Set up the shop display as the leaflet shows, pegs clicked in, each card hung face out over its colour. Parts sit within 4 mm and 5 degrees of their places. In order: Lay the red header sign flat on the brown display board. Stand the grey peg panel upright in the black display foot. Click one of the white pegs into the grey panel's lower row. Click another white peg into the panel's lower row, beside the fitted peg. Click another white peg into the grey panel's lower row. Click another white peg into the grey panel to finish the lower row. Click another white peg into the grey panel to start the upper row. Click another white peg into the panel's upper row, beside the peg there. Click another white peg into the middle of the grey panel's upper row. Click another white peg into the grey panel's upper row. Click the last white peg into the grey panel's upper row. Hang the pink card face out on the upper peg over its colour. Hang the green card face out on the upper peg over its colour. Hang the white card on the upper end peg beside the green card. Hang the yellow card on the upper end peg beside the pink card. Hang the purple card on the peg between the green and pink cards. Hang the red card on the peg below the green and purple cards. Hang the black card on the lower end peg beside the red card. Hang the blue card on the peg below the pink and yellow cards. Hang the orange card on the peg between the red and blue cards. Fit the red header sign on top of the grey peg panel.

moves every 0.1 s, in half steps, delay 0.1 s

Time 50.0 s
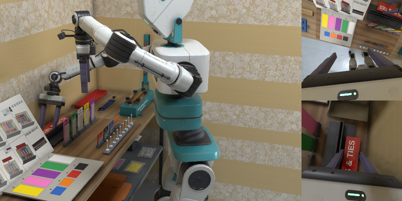C520 R368697686487591460405500531065e447612724 L434615610500600500490500600128e475562548

R500500500500500500493
hold
hold
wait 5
R500482500 L500500500500500500460
R500462500 L500500500500500500460
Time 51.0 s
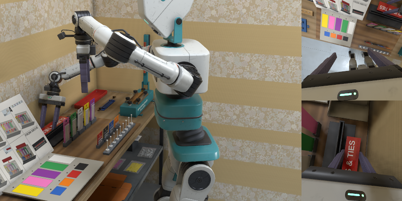C520 R368697685487591460405500531059e447612724 L434615610500600500490500600128e475562548

R504446501 L500500500500500500460
R511438496 L501500502502500499500
R519422494 L504504513511494501500
R529408491 L508510527520488504500
R534402489499500498500 L511514534528484504460
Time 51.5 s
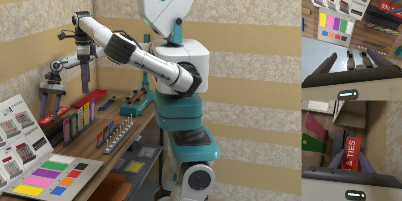C520 R371680685486591460405499531059e449601732 L435616612499600505487495599113e475563547

R537406484498502494500 L510514539532482503460
R543414476495506489500e519446521 L508514539532482503460
R555424468489510485500 L508512539533484505463
R563440460485516479500 L510512539533482505500
R566458455484518476500 L510512539532482503500
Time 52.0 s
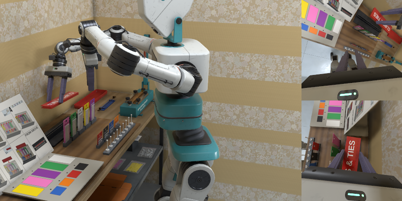C520 R384656678491589456408509537059e455586741 L437620623492594533472466590026e478569537

R563474453483520472500 L508512539532482503500
R559482455483520472500 L507512537533482505500e521526466
R559486453484520474500 L505512538533482505500e522524468
R559486453482520474500 L506512540532484503500
R559486455481520472500 L503520545530484503500
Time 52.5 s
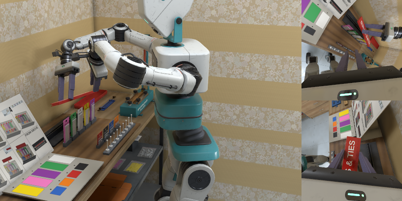C520 R401650665503582443422537550059e459584746 L439623634481579558460440569026e483576527

R557484455481520472500 L498526553528482504500
R555484456484520474500 L492536561524486503500
R554486458484518476500 L487542560518492503500
R542488466487514479500e510500512 L488538548511496501500e469508528
R530492476491510484500e506498506 L489528533
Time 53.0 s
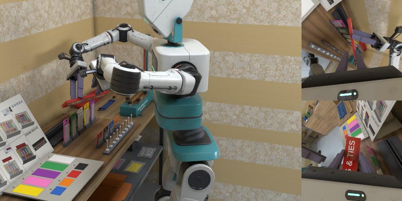C520 R416646654509570429444562555059e463585752 L438632648472565571454426550026e480583528

R517494486 L493514517
R505498496497502499500
hold
hold
B500500499
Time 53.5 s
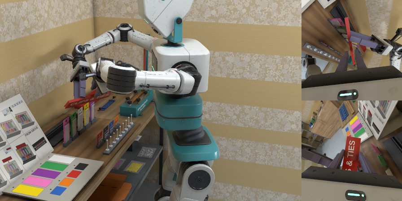C520 R419645651510567427449567555059e464585753 L437635652472564571454426549026e476583532

B500500490
B500500474
L501500502 B500500457
R499500504 L501500504 B500500444
R501500504 B500500438
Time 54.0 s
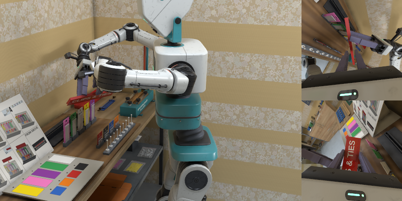C520 R420645663503567426455567559059e472585758 L438635661478564574459426553026e469583537

B500500438
L500500500 B500500444
B500500456
B500500473
hold
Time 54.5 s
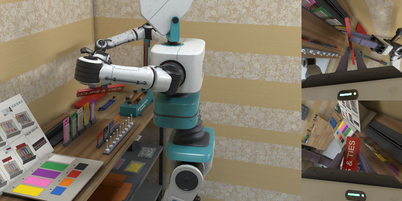C520 R426645687488567427467567567059e499585770 L444635682494564576471426560026e447583555

R499500496 L499500496
hold
hold
hold
L498514515
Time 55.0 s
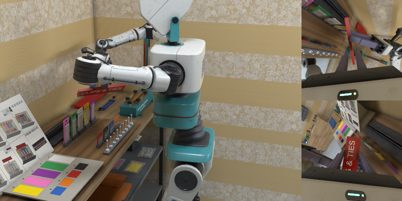C520 R427645687488567427468567567059e500585770 L444635682494564576471426560026e446583556

L497528530
L497534537500502500500
R500500500 L499530536
L497526532
L498522526
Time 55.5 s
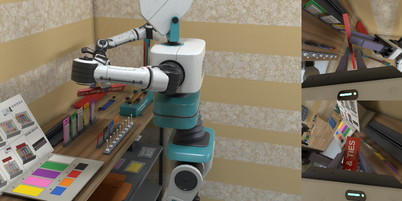C520 R427645687488567427468567567059e500585770 L443642690495564576472426561026e442586563

L498512515
hold
hold
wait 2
L500500500500500500496
hold
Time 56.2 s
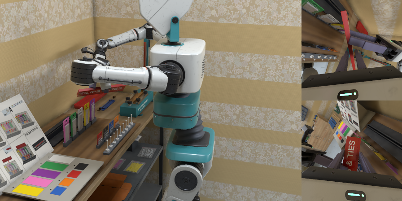C520 R427645687488567427468567567059e500585770 L443644693495564576472426560026e441588567

hold
L500500500500500500496
hold
L500500500500500500496
hold
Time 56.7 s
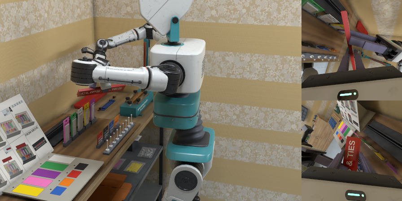C520 R427645687488567427468567567059e500585770 L443644693495564577472426560015e441588567

L500500500500500500496
hold
L500500500500500500497
hold
L500500500500500500497
hold
hold
L500500500500500500497
hold
hold
R500500500500500500519
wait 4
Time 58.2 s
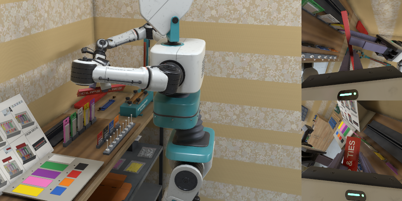C520 R427645687488567427468567567063e500585770 L443644693495564576472426561012e441588567

hold
R502494508
R504480520
R504468534
R505460544
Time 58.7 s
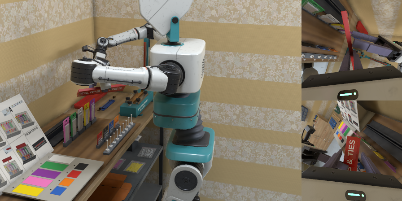C520 R427642690488567427468567567078e502585771 L443644693495564576472426561012e441588567

R505454551496502499500 L497502499497494497500
R504450555491502499500 L494506495490486488500
R502448560487504500500 L490510495484480482500
R499446563485504498500 L488512495481476481500
R500450561485504498500 L487512493481474481500
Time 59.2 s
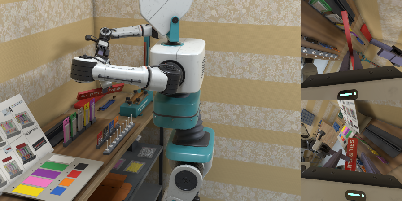C520 R428629705486562423470572563078e510585775 L441646692493571570457435562012e441586570

R499452557487504498500 L489512493481474479500e499478530
R500460546489504499500 L489512493481474479500e500478534
R498470534492504500500 L489512493481474479500
R500482519494502500500 L491514492483474478500
R500494506 L489512493483474480500
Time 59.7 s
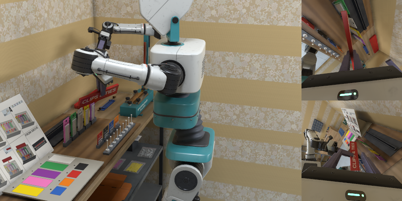C520 R428618718483553417473578556078e514586777 L439650690494584554431457558012e440581579

L489512491481474481500
L491512492481474479500
R500500500 L492516494481474479500
L491524492481474481500
L491538492483476480500
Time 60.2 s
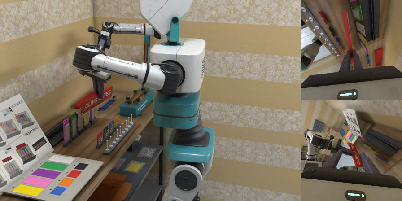C520 R428618718483553417473579555078e514586777 L436654688500593537412482544012e440580587

L489554493483476480500
L490570495486480483500
L491578499491488492500
L494582500497494497500
L494582502e497538511
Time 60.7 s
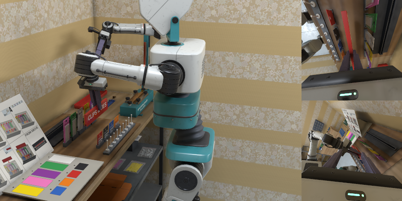C520 R428618718483553417473579555078e514586777 L434671687508596526404500529012e439588596

L496572499500500500500
L496554501
L498534501
L498514501
hold
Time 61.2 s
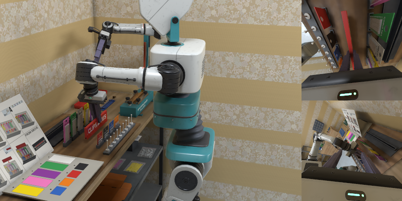C520 R428618718483553417473579555078e514587777 L433686687508596526404500529012e438597599

L500500500
hold
L499504498
L500512500
L500520500
L500520500
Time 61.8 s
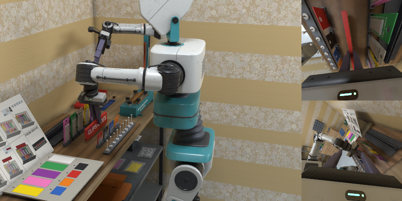C520 R428618718483553417473579555078e514587777 L433688687508596527404500529012e438598599

L500516500
L501512502
L501508502
L500506500
hold
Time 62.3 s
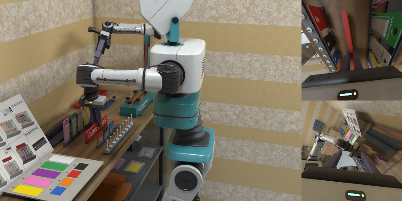C520 R428618718483553417473579555078e514587777 L433692687508596527404500529012e438601600

L500502500
L500502500
hold
hold
L500500500500500500520
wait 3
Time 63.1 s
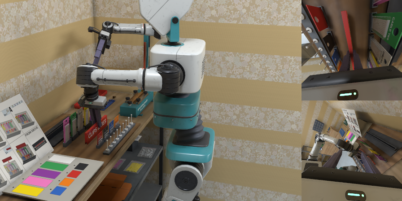C520 R428618718483553417473579555078e514587777 L433692687508596526404500529015e438601600

hold
hold
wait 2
L499488496
L497468490
L495448483500502500500
